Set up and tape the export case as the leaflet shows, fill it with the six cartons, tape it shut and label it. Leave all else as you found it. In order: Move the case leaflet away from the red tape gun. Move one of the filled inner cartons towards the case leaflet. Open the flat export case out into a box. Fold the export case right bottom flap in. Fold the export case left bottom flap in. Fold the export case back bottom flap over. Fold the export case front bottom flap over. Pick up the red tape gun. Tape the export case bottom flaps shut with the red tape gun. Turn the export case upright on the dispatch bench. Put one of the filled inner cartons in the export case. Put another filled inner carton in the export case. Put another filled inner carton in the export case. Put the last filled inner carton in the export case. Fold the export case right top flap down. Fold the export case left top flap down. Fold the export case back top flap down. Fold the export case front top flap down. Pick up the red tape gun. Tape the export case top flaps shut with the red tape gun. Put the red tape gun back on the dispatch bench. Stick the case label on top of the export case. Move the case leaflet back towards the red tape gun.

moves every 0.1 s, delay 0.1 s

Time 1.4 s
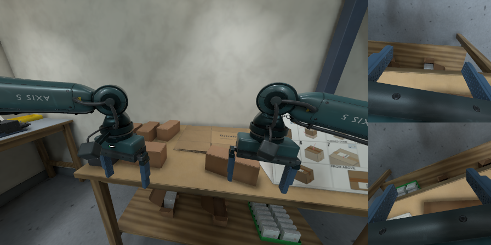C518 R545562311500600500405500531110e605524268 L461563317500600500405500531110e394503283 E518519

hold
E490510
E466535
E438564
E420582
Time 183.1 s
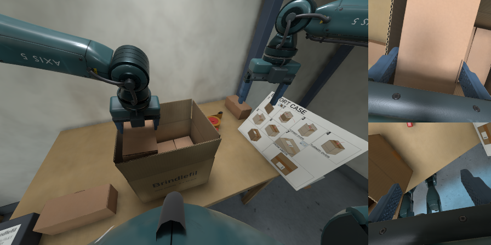C541 R560554337500600500600500491095e611505281 L464571322477594525594515530089e409495284 E496541

L497553498e505523518
L498547497e505522516
L497541496498499500500e504520513
L496533496e503518510
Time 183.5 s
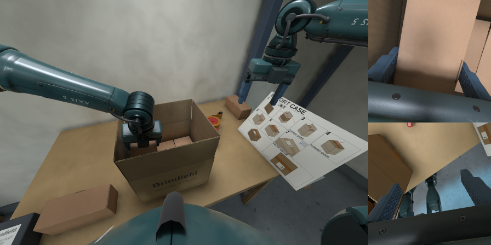C541 R560554337500600500600500491095e611505281 L462595322477594525594516529089e411507293 E496541

L496527495e501515507
L496521495e500511505
L497512495e500507503
L497505495e502503502
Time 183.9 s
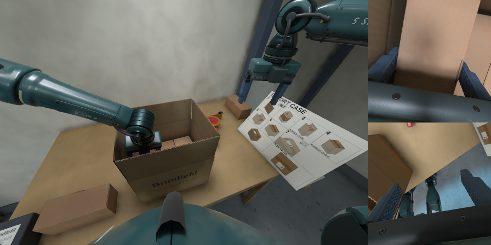C541 R560554337500600500600500491095e611505281 L461604322477594525594515530089e411511295 E496541

hold
hold
L500498499500500500500
hold
hold
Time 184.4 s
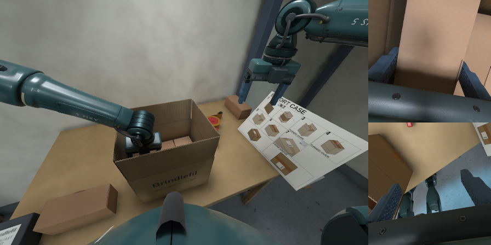C541 R560555337500600500600500491095e611505281 L461604322478594525594514530089e411512295 E496541

hold
L500498500
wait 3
L500498499500500500512
L500500500
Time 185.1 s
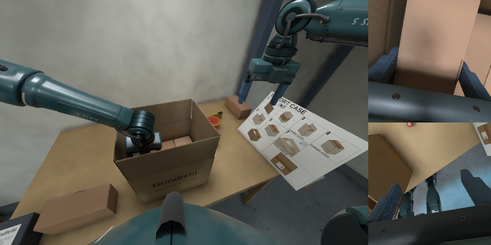C541 R560554337500600500600500491095e611505281 L461604323478594525594514530089e411512295 E496541

L499500499
hold
hold
L498492495498500502500
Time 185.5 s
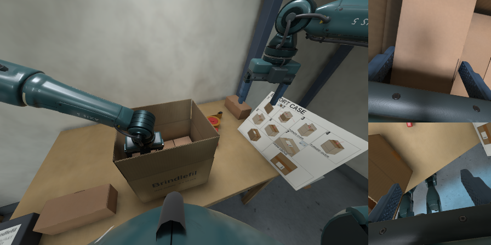C541 R560554337500600500600500491095e611505281 L462604323479594525594513530100e411512295 E496541

L500479490
L502464490
L504455494
L505446500
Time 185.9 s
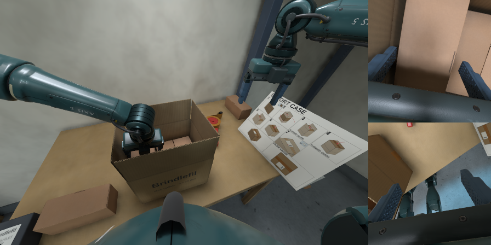C541 R560554337500600500600500491095e611505281 L462596320477594524594515530101e410508293 E496541

L506439505e499472481
L506435507e501472481
L506434507e502475482
L492449508
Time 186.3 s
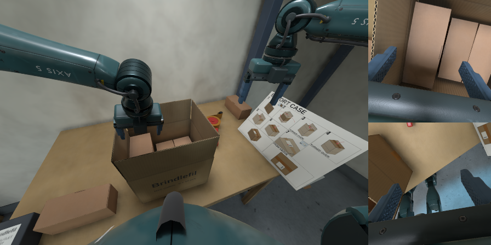C541 R560554337500600500600500491095e611505281 L465571322477594524594515530101e409496285 E496541

L470471509
L453488510
L449494509500501500500
L451493509
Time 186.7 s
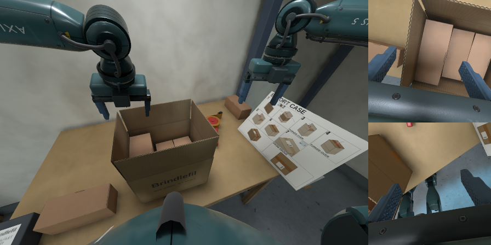C541 R560554337500600500600500491095e611505281 L455556325477595523594515530101e401494278 E496541

L451492509
L451493509e475511478
L451493510e477511478
L463494507e485508485
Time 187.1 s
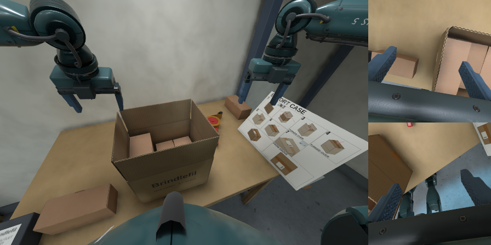C541 R560554337500600500600500491095e611505281 L431553329478595523594515529101e385501266 E496541

L483497503
hold
hold
hold
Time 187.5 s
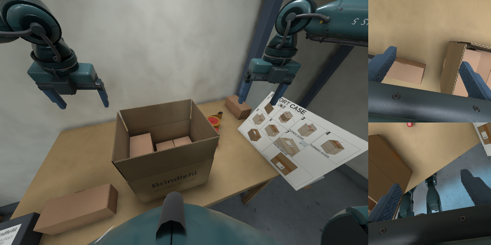C541 R560554337500600500600500491095e611505281 L424552331477595523594516529101e383502264 E496541

hold
hold
B500498503
B499495507
